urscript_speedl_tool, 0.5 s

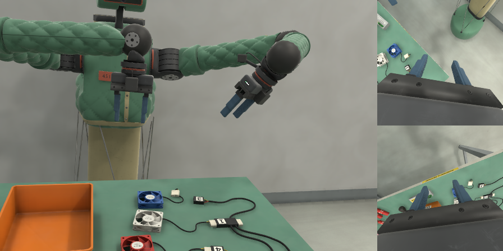R -135 278 917, 0 99 -12, 100 1 8, 60. L 150 246 957, -52 83 21, 63 20 75, 60. Camera 442, 3 30 95, 99 -10 0

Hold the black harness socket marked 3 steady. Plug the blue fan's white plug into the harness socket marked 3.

speedl(in_tool([-0.075, 0.114, 0.077, 0.01, -0.11, 0.08]), a=5) # right
rq_move(143) # right
speedl(in_tool([-0.108, -0.110, 0.071, 0.32, 0.37, -0.49]), a=5) # left
rq_move(143) # left
